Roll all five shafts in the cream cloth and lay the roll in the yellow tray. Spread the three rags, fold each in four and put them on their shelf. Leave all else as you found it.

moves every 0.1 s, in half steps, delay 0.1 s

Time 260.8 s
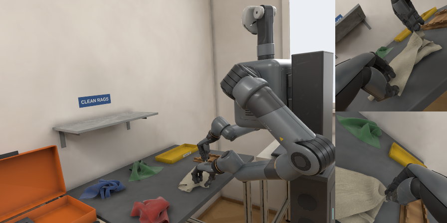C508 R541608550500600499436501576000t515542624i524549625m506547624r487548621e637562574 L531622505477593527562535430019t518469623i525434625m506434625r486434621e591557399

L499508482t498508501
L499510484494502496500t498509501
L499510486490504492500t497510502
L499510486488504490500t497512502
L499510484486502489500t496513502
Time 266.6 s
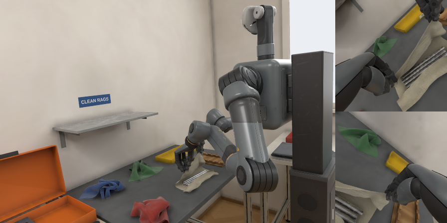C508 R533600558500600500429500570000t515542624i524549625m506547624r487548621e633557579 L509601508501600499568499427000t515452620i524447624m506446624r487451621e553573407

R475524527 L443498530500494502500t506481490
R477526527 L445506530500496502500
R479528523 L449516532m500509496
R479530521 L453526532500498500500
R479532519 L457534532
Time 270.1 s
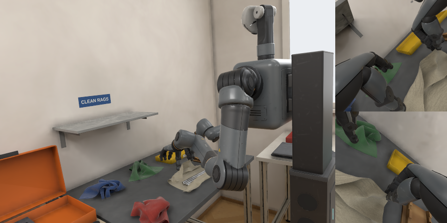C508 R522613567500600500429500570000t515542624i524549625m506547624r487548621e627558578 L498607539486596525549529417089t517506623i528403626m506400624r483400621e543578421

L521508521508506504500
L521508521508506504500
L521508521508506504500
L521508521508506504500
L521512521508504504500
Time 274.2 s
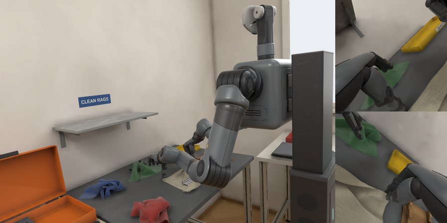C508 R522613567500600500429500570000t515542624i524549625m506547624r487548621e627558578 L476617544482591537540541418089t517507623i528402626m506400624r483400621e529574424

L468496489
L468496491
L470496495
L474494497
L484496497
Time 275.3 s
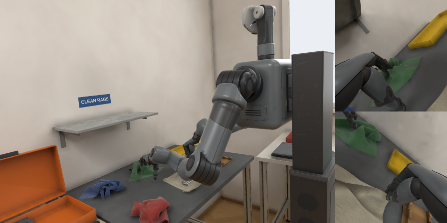C508 R522613567500600500429500570000t515542624i524549625m506547624r487548621e627558578 L468615541482591537539541418089t517507623i528403626m506400624r483400621e521570422

L532468501e503496486
L544472504
L552482508
L556494510
L560498511
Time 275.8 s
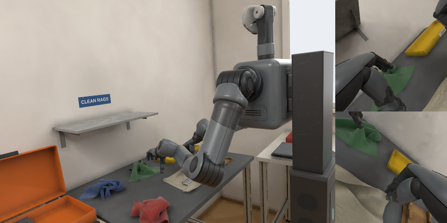C508 R522613567500600500429500570000t515542624i524549625m506547624r487548621e627558578 L481609543482591537539541417089t517507623i528402626m506400624r483400621e526572421

L560498511
L558500510
L558500512
L560502513
L556506512
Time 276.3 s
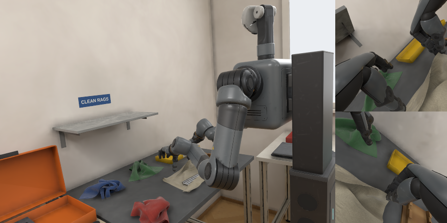C508 R522613567500600500429500570000t515542624i524549625m506547624r487548621e627558578 L496609546482591537539541417089t517507623i528402626m506400624r483400621e538577423

L548522512
L535536514
L520536511
L504530508
L498518504
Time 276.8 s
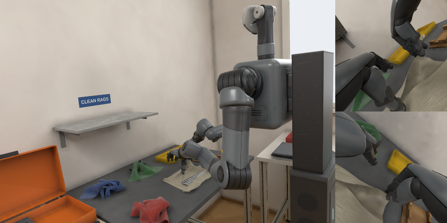C508 R522613567500600500429500570000t515542624i524549625m506547624r487548621e627558578 L504616549482591537539541417089t517507623i528402626m506400624r483400621e546579426

hold
L500500498
hold
hold
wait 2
L490500508
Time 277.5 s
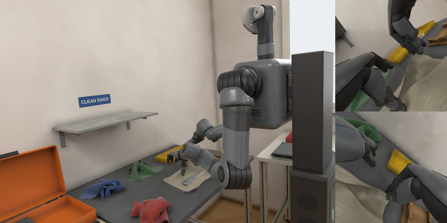C508 R522613567500600500429500570000t515542624i524549625m506547624r487548621e627558578 L504617549483591537539541417089t517507623i528402626m506400624r483400621e547579426

L479500513
L473500517
L473498517
L473498517500498500500
L473498515
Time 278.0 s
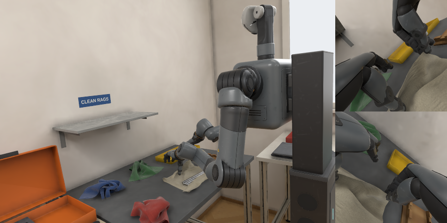C508 R522613567500600500429500570000t515542624i524549625m506547624r487548621e627558578 L498617553483591537539540417089t517507623i528402626m506400624r483400621e541579431

L474498511
L472500505
L470500499
L470500493e472492495
L470500489
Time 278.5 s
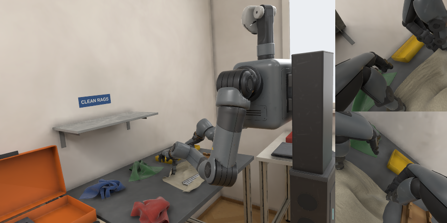C508 R522613567500600500429500570000t515542624i524549625m506547624r487548621e627558578 L490617555482591537540541418089t517507623i528402626m506400624r483400621e535578432

L472500489
L475498487
L475498485
L475500483
L475500483
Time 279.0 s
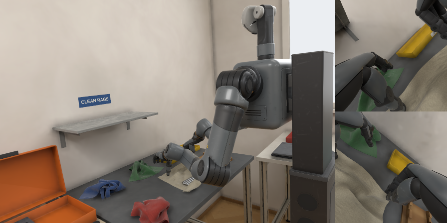C508 R522613567500600500429500570000t515542624i524549625m506547624r487548621e627558578 L482617551482591537540541418089t517507623i528402626m506400624r483400621e530576429

L475500483
L475500483
L475500483
L473500485
L472500489
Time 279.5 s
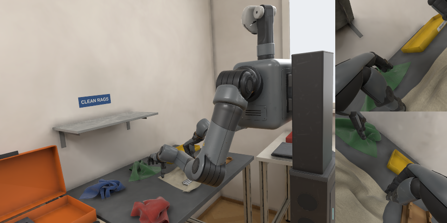C508 R522613567500600500429500570000t515542624i524549625m506547624r487548621e627558578 L475617546482591537540541418089t517507623i528402626m506400624r483400621e525573426

L470500491
L470498495
L470498499
L472498503
L476500503
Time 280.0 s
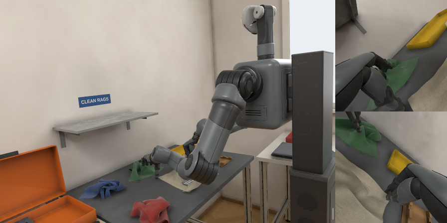C508 R522613567500600500429500570000t515542624i524549625m506547624r487548621e627558578 L467617545482591537540541418089t517507623i528402626m506400624r483400621e519570426

L486500501
hold
L500500500
hold
L500498500
R500500502 L500484494500504500500
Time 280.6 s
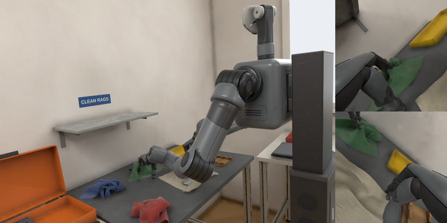C508 R522613567500600500429500570000t515542624i524549625m506547624r487548621e627558578 L464617545482591537540541418089t517507623i528402626m506400624r483400621e517570427

R498502504 L501468484500506500500
R498504504500502500500 L499460468500512500500
R498504504 L500460456500518500500t500496500i500498498m500503500r500502500
R498504506 L502470450502522500500t500491500i500503498m500509500r501507500
R498504508500502500500 L504486446504524500500t500487500i499506498m500513500r501511500
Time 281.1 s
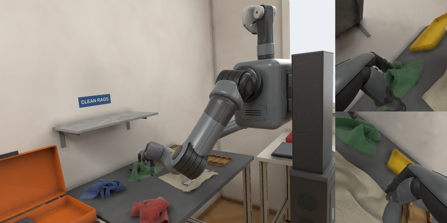C508 R522614569500600500430500571000t515542624i524549625m506547624r487548621e626558578 L465607536487591539528541414082t517502624i528404626m506403624r483403621e507556414

R498506510 L504494446504526500500t500488500i499506498m500512500r501511500
R496506510500502500500 L502496446502526500500t500487500i499508499m500512500r501511500
R496506510500502500500 L502496448502526500500t500488500i499511500m500512500r501511500
R495508512500502500500 L502498446502526500500t500489500i499513500m500512500r501512500
R497510512500502500500 L500496446502524498500t500491500i499512500m500512500r501512500
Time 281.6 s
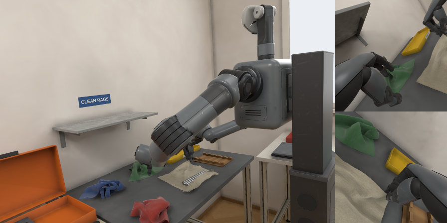C508 R521616571500600500431500572000t515542624i524549625m506547624r487548621e625558578 L466606523495590544509544411048t517484624i527417624m506422624r484420621e496532406

R497508512 L500496446502524498500t500491500i499512500m500511500r501512500
R496508510500502502500 L504498448504526500500t500492500i499512500m500505500r501506500
R496508510 L506502454504526498500t500498500i500504500m500504500r500505500
R498508508 L510508460502526498500t500497500i500504500
R500508508 L512512464500526500500i500501500m500501500
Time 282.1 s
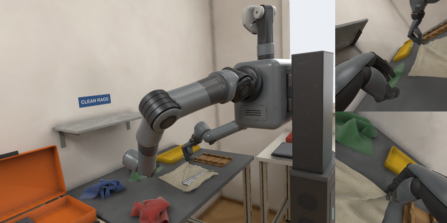C508 R520618574500600500432500573000t515542624i524549625m506547624r487548621e625559577 L467605509506588546488547412024t517474624i525433625m506434625r486433621e491519407

R500508506 L513516469500524500500t501490498i500506499m500503499
R500508504 L513516471500524498500t500498500i500501500m500501500
R498506504 L515516471502526498500t500501500m500499500
R500506504 L513514473502524498500
R500504504 L511512478500520500500m500499500
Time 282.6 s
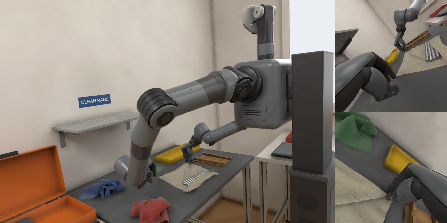C508 R519620575500600500432500573000t515542624i524549625m506547624r487548621e625559577 L471610501517588544468548418019t517470623i525435624m506435624r486435621e490520410

L509508486500514500500
L504504492
R500500500
hold
hold
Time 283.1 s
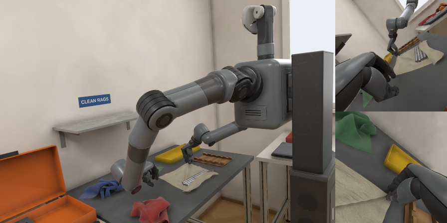C508 R519621576500600500432500573000t515542624i524549625m506547624r487548621e625559577 L473611498521588543462548421020t517471623i525435625m506435624r486435621e490521411

R498500502t506529486i499484492m500494496r500501501
R496500504t504511494i500497497m500506500r499509501
R494500506t502489500i501513500m500518502r499516501
R494500508t502485500i502517501m500518500r498517500
R494500508t502480501i502517500m500512500
R494498508t501489500i501509500m500506499r499506499
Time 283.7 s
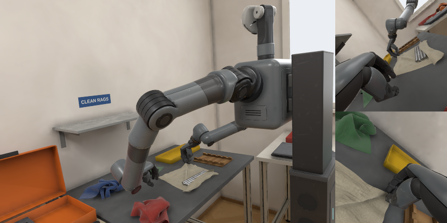C508 R518621577500600500432500573015t517532623i525564625m506565625r486565621e623559577 L473611498521588543462548421020t517471623i525435625m506435624r486435621e490521411

R494498508t500496500i500502500m500502500
R494498508r500501500
R494494508i500499500
R492488510
R494480508
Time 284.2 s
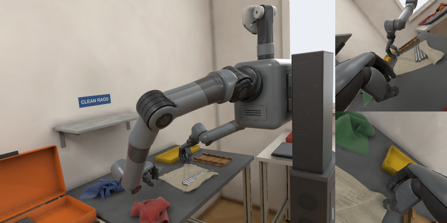C508 R516619580500600500432500573026t517525623i525568625m506568625r486568621e622558578 L473611498521588543462548421020t517471623i525435625m506435624r486435621e490521411

R496470504e495486512
R500462498
R504460494
R504474496
hold
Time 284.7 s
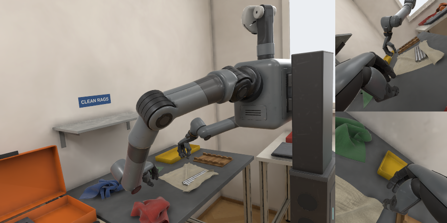C508 R516611579499600500432499573026t517525623i525568625m506568625r486568621e622555580 L473611498521588543462548421020t517471623i525435625m506435624r486435621e490521411

hold
hold
R506498494498500498500t500505500i500495500m500495500r500495500 L508498500496496502500t500496500i500505500m500504500r501506500
R513494485496498496500t500510500 L518496501492490504500
R519492475496496496500t500504500i499494500m500495500r500495500 L526494499490484506500t500496500i500505500m500505500
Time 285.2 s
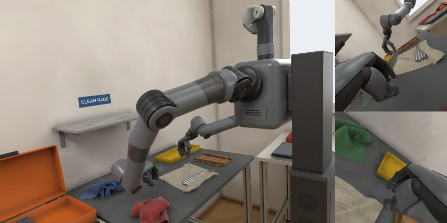C508 R516611578501600499432501573021t517528623i525565625m506565625r486566621e623555580 L473611498519589541463546419016t517469623i525438625m506437624r486438622e490519409

R523490469496496496500t500504500i499494500m500495500r500495500 L532492499486480505500t500496500m500504500
R528488461494494494500i500498499m500499499r500495500 L536492500484478505500t500494499i500504499m500501500
R530486457492494492500t501512497i500494498m500497499e514494507 L538492500484476505500t499500500i500501500m500501500
R530486455492494492500t500502500i500499500m500498500 L538492500482476505500t500497499i500503499m500501499
R532486455492494492500t500505498i500496499m500498499 L536492500482476503500t501491497i500505498m500504499
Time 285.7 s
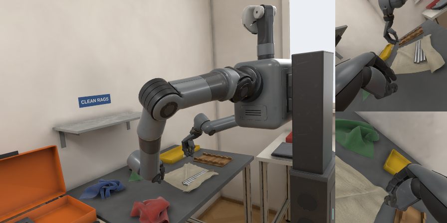C508 R525607567507600494428510569003t517539622i524557624m506559624r486559621e626555581 L483609497506595529481530406006t517464623i524443624m506441624r486441621e495511401

R532490455492494492500t499496502i500501501m500499501 L536492502482476503500t500499500i500501500m500501500
R530494455492494492500t500502500i500499500m500499500 L538494500482478501500t500497499i500501500
R530500453494494494500t501508497i500496498m500498499 L536494498482478501500t499506502i500496501m500498501
R530504453496496494500t500498500i500501500m500500501 L534494499482478501500i500497501
R530506451496498496500m500501500e508506494 L534492499482476501500
